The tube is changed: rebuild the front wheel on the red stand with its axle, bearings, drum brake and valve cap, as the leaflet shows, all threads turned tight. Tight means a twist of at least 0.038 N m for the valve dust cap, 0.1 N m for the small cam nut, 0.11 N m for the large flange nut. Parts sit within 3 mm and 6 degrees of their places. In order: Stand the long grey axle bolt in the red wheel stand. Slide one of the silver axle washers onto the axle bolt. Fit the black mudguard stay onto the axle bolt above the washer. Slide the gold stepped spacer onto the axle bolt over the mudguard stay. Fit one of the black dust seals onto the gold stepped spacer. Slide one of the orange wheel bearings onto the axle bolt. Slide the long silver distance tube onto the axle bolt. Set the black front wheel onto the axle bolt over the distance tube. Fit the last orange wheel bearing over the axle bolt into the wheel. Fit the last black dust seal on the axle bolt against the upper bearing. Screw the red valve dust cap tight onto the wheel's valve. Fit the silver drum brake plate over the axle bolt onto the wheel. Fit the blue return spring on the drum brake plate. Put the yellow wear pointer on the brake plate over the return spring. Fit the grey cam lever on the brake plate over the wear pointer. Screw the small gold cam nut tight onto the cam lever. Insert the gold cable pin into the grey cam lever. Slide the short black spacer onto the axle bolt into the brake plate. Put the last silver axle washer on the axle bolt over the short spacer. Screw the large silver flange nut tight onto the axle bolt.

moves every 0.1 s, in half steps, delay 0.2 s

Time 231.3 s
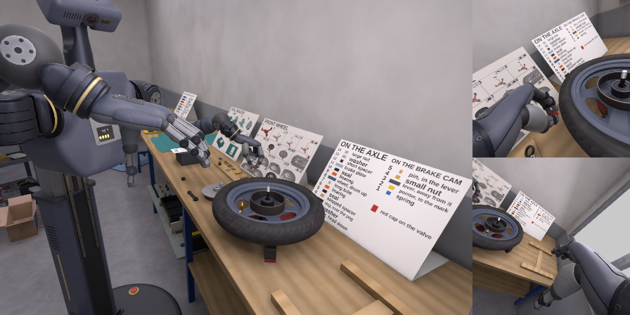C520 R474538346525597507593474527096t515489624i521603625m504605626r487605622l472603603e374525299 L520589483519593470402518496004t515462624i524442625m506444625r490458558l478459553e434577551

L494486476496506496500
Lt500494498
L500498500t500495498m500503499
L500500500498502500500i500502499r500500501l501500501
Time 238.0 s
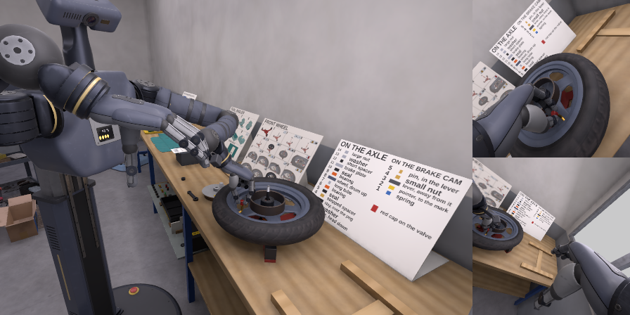C520 R474538346525597507593474527096t515489624i521603625m504605626r487605622l472603603e374525299 L507599429501600500401501484004t514462624i523443625m506444625r490458558l478459553e493552505

L500500500498612502500r500499498
L500500500498612500500l501500499
L500500500498600500500e478456566
L500500498498588500500
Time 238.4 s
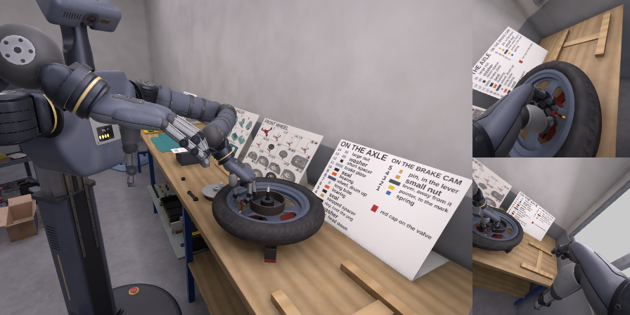C520 R474538346525597507593474528096t515489624i521603625m504605626r487605622l472603603e374525299 L507599430499600501417499556003t515462624i524443625m506444625r490457556l478458551e488545524

L500500498498580500500
L498500498498576500500
L500500498498572500500
L500500498500570500500
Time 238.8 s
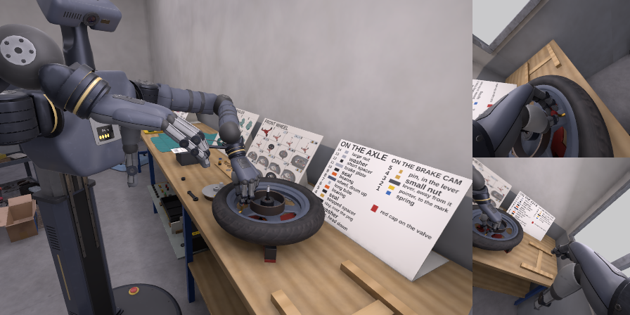C520 R474538346525597507593474528096t515489624i521603625m504605626r487605622l472603603e374525299 L507599430500600501466499594003t515462624i524443625m506444625r490457556l478458551e487537530

L498500498500574500500
L498500498500576500500e518502466
L498500498500582502500
L498500498500594500500
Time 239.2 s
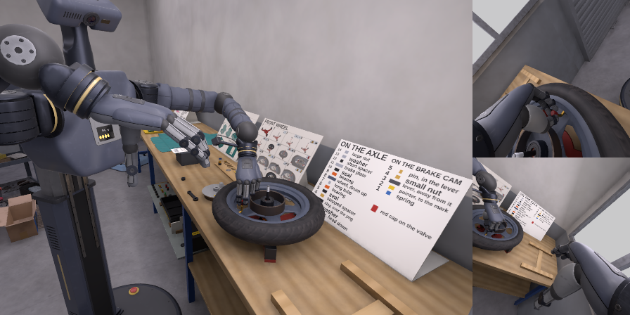C520 R474538346525597507593474527096t515489624i521603625m504605626r487605622l472603603e374525299 L508599430500600501520499598003t515462624i524443625m506445624r490457556l478458551e489537526

L498500498500606500500e530512418
L498500498500612500500
L498500498502614500500
L496500498502614500500e520494394
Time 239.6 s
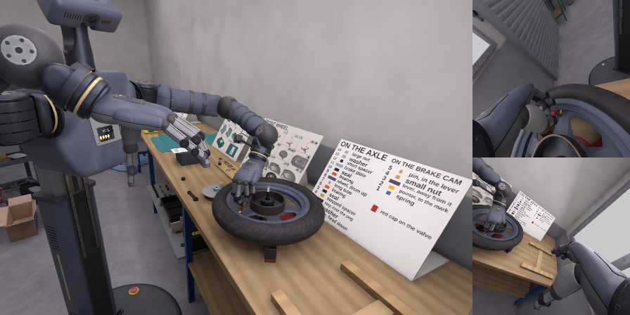C520 R474538346525597507593474527096t515489624i521603625m504605626r487605622l472603603e374525299 L508599429501600500576500565003t515462624i524443625m506445624r490457556l478458551e495540509

L496500500502604500500t500494498m500502499
L496500500502562500500t500498500i500501500m500501500
L498498502504522500500t500501500i500499500m500499500
Lt500501499i500497500m500497500
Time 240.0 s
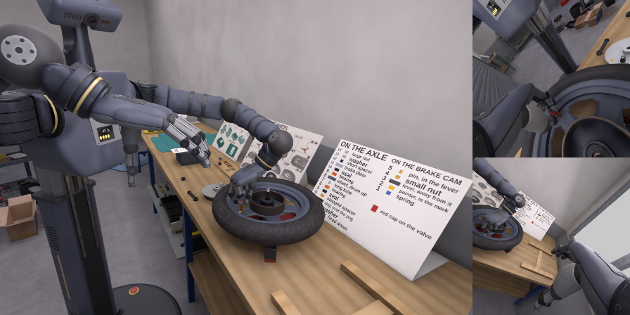C520 R474538346525597507593474527096t515489624i521603625m504605626r487605622l472603603e374525299 L508599429500600499600500494004t516463624i524443625m506446624r490457556l478458551e498539492

L500500502502500498500t499502499i500496500m500495500
Lt500504499i500495500m500494500
Lt499505500i500497500m500494501r500500503l501502503
Lt499503500r500503506l500502505
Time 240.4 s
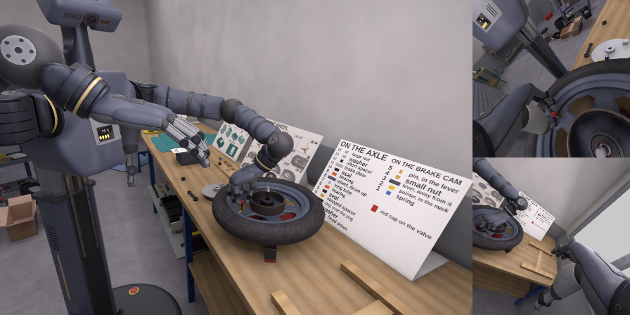C520 R474538346525597507593474527096t515489624i521603625m504605626r487605622l472603603e374525299 L508599429500600500599500490010t516466624i524439625m506442624r490457556l478458551e498539491

L500500502r500501504l500501504
Lr500502504
Lr500502503l500500502
Lr500502503
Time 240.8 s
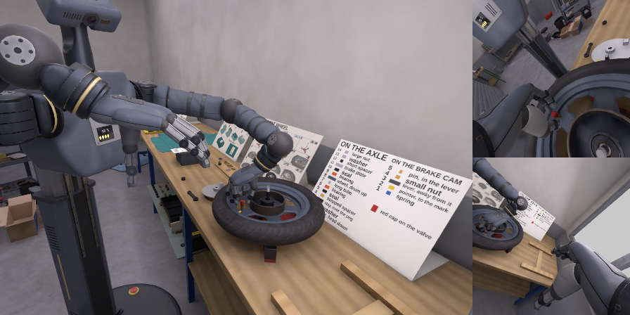C520 R474538346525597507593474527096t515489624i521603625m504605626r487605622l472603603e374525299 L508599429500600500600500490017t515470624i524437625m506437625r490459561l478460555e498539491

Lr500500502l500500502
L500500500500490500500
L500500502500448500500r500499501l501500502
L502500502500408500500r500500501e490502582
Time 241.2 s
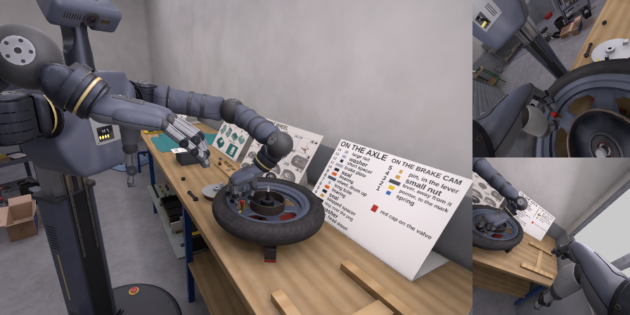C520 R474538346525597507593474527096t515489624i521603625m504605626r487605622l472603603e374525299 L508599429500600500600500491018t515470624i524437625m506437625r490460565l478460558e498539492

L502500504498390500500r500500501
L500500504498386500500
L498498502498386500500e472490600
L498498500498390500500
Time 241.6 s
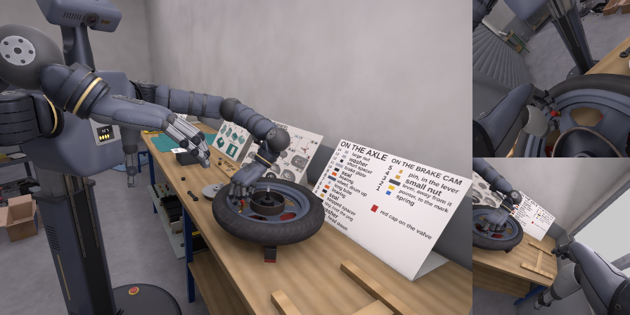C520 R474538346525597507593474528096t515489624i521603625m504605626r487605622l472603603e374525299 L508599430501600501577499564018t515470624i524437625m506437625r490460566l479460559e495540511

L498498500498404500500e476470566
L498498500498418500500
L498498498498426500500
L498500500498432500500e492472518
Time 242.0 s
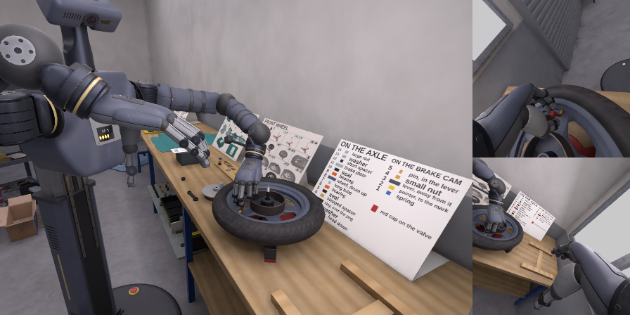C520 R474538346525597507593474527096t515489624i521603625m504605626r487605622l472603603e374525299 L508599430500600501522499598018t515470624i524437625m506437625r490460566l479460559e490534526

L498498500500436500500
L498498500500436500500
L498500500500432500500
L500500500500426500500
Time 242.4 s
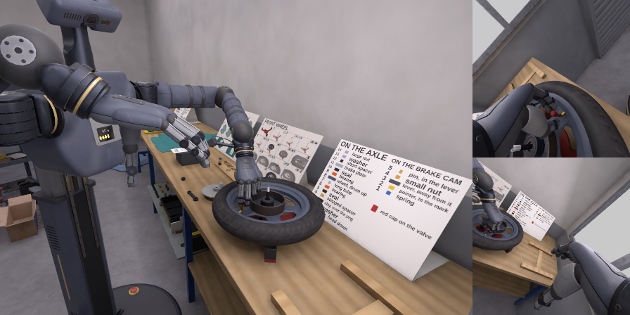C520 R474538346525597507593474527096t515489624i521603625m504605626r487605622l472603603e374526299 L507599430500600501471499596018t515470624i524437625m506437625r490460566l479460559e488531529

L500500498498420500500
L500500498500410498500e520526454
L500500498502396500500
L502500496500388500500e532530406
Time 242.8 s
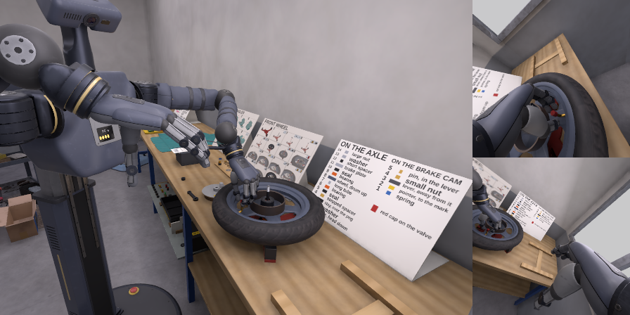C520 R474538346525597507593474527096t515489624i521603625m504605626r487605622l472603603e374525299 L507599430499600500424499565018t515470624i524437625m506437625r490460566l479460559e490536524

L500500496502388500500t500499500m500501500
L500500498502422498500t500496500i500504500m500504500
L498500500502466500500m500505500
L498500502502492500500t500496500i500504500m500505500
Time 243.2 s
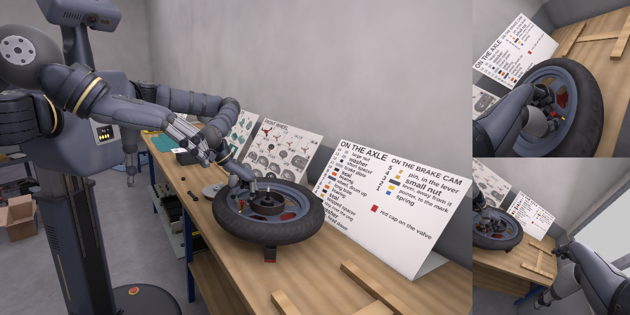C520 R474538346525597507593474527096t515489624i521603625m504605626r487605622l472603603e374525299 L507599429500600499401500487015t515468624i524438625m506438625r490460566l479460559e495543506

Lt500496500i500504500m500505500
Li500504500m500505500
Lt500496500i500504500m500501500
Lt501500500i499501500m500501499
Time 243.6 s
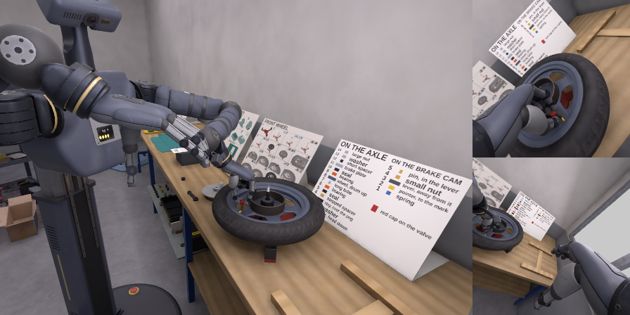C520 R474538346525597507593474528096t515489624i521603625m504605626r487605622l472603603e374525299 L507599429500600499401500484006t515464624i524443625m506444626r490460566l479460559e496543505

Lt501496498i499501499m500503498r500500499
Lt501491497i499503499m500506498r500500497l500500497
L500500500500502500500t500494498i499502499m500504498
L500500500500534500500t500495499r500500497
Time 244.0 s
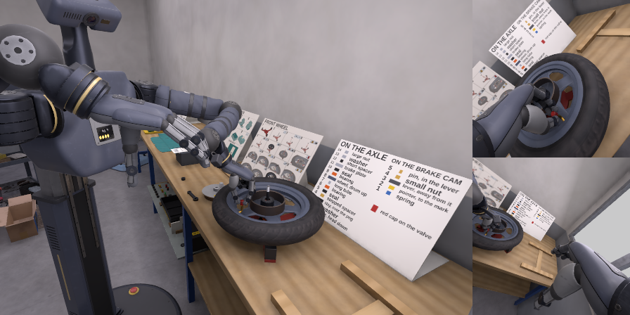C520 R474538346525597507593474527096t515489624i521603625m504605626r487605622l472603603e374525299 L507599429500600500401500484004t515463624i524444625m507444625r490460564l479460558e496543505

L500502502500578502500r500500497l500500498e486470574
L500500502500604502500m500503499l500500498
L500500502500612500500t500494498r500499498l500499498
L500500502498604500500t500493498i500503499m499504499r500499498l500499498e472464572
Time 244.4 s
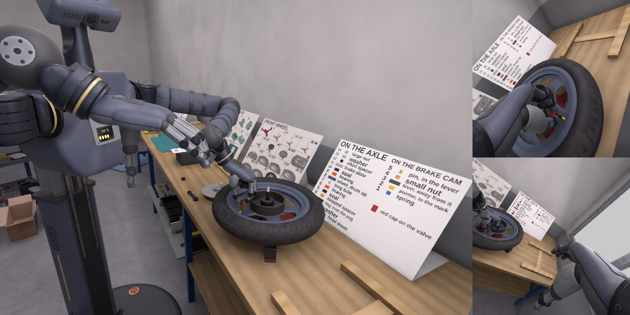C520 R474538346525597507593474527096t515489624i521603625m504605626r487605622l472603603e374525299 L507599429499600501409499542004t515463624i523443625m507444625r490460561l479460555e493538517

L500500502498590500500i500504499r500499498l500499498e482454544
L500500502498582500500r499499498l500499498
L500500502498574500500i499504499m500504498r499499498l500499498
L500500500500566502500t500493498
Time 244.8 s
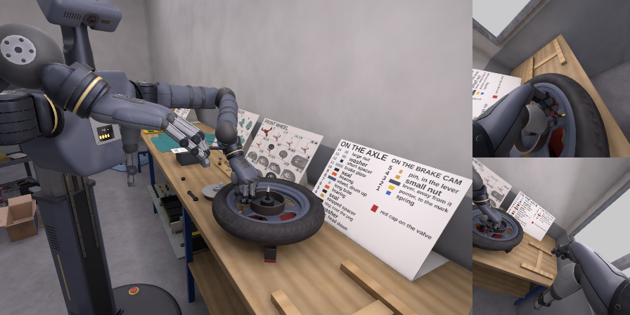C520 R474538346525597507593474527096t515489624i521603625m504605626r487605622l472603603e374525299 L507599429500600501450499586003t515462624i524444625m506445625r490459558l478459553e489530528

L502500500500562500500m500505498r500499498
L502500500498564500500e504516492
L500500500500568500500e506536486
L500502500500572500500
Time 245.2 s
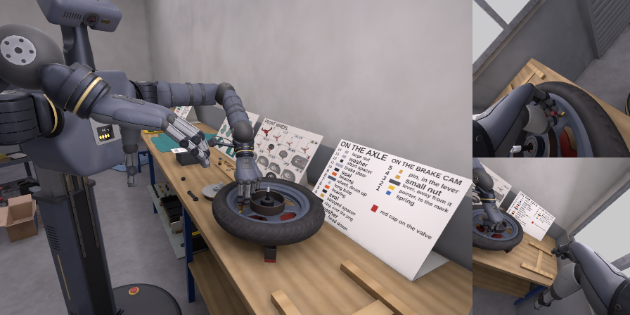C520 R474538346525597507593474527096t515489624i521603625m504605626r487605622l472603603e374525299 L508599430500600501502499600003t516463624i524444625m506445625r490458556l478458551e489528527

L500500500500578500500
L500500500500594500500t498493498m500503499r500499500
L500502498500606500500e528520418
L500502498500612500500
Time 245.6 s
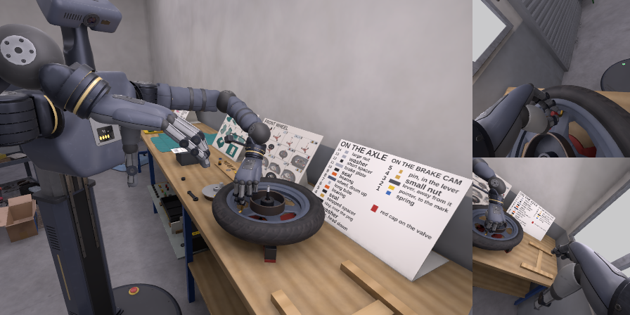C520 R474538346525597507593474527096t515489624i521603625m504605626r487605622l472603603e374526299 L508599430500600501563499578003t515463624i524444625m506445626r490457556l478458551e493536518

L500500498500614500500e524502396
L500500498502612500500
L500500498502598500500t499495498i499502499m500503499
L500500500502556500500t500499500i500501500m500501500e504492450
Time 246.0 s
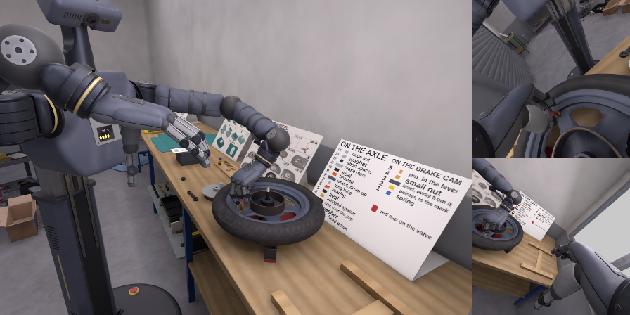C520 R474538346525597507593474527096t515489624i521603625m504605626r487605622l472603603e374525299 L508599429500600499599500515003t515463624i524444625m506445626r490457556l478458551e498537497

L500500500502518498500t500501500i500499500m500499500
Lt500502500i500497500m500497500
Lt500503500i500496500m500496500
Lt500505500i500495500m500492500r500500501l500500501
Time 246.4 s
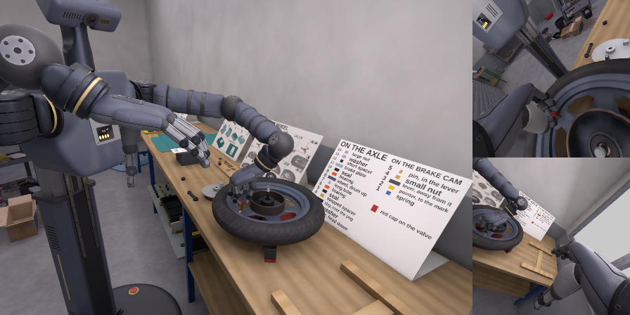C520 R474538346525597507593474528096t515489624i521603625m504605626r487605622l472603603e374525299 L508599429500600500600500490008t515465624i524442625m506443626r490457556l478458551e498536491

Li500496500r500502503l501502503
Lr500501503l500501503
Lr500502507l501502505
Ll500500503
